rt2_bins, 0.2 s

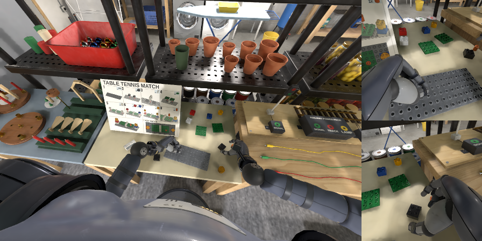R 432 -160 825, 33 50 -80, 84 -55 0, 40, tips 15 9 125, 15 85 126, 6 43 74, -10 40 66, -21 39 59. L 373 79 798, -6 -67 -74, -100 9 1, 0, tips 15 -40 124, 17 -51 126, 6 -44 69, -10 -41 61, -21 -40 55. Camera 120 15 1456, 55 12 -83, 22 -98 0

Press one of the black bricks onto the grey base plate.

0 128 128 128 128 128 128 147 128 128 128 128 128 128 128 128 128 128 128 128 128 128 128 125 137 133 126 128 131 255 128 135 129 127 121 130 128 128 129 128 128 128 128 128 129
